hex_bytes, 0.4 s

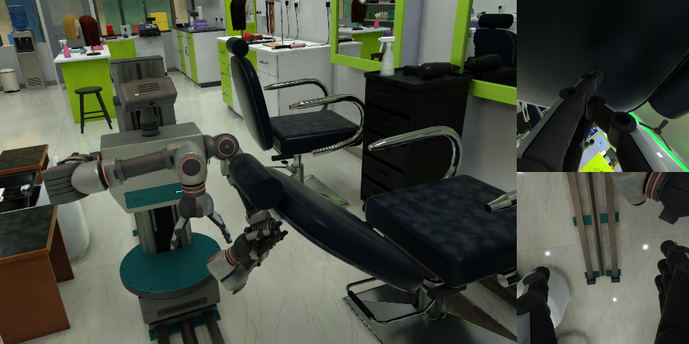R -195 606 957, 0 100 0, 95 0 32, 126, tips 0 -75 145, 23 74 147, 0 74 147, -23 74 147. L 8 648 1060, 76 -63 -16, -65 -74 -17, 0, tips 0 -24 137, 23 -9 156, 0 -33 157, -23 -9 156. Base. Camera 1261, -2 39 92, 100 6 0

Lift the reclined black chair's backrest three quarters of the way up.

8008008008008008000008008008008008008008008008008008008007E7AA384165782A879FFF8007FE7FB8008008008008307F3800800800800800800
